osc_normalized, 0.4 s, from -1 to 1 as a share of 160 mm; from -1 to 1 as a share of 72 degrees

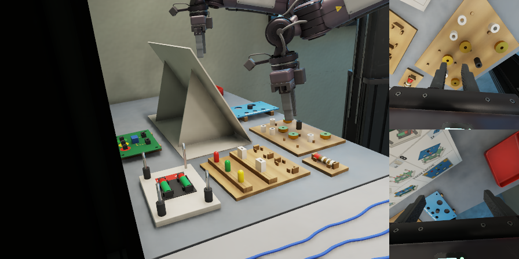R 429 -112 212, 0 0 -100, 0 -100 0, 110. L 181 202 71, -14 7 -99, -42 -91 -1, 27. Base. Camera 334 938 322, 13 -93 -36, -99 -10 -9

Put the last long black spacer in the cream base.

[0.000, 0.000, 0.000, 0.000, 0.000, 0.000, -1.00, -0.180, -0.245, -0.032, 0.008, 0.014, 0.042, 0.51, 0.000, 0.000, 0.000]
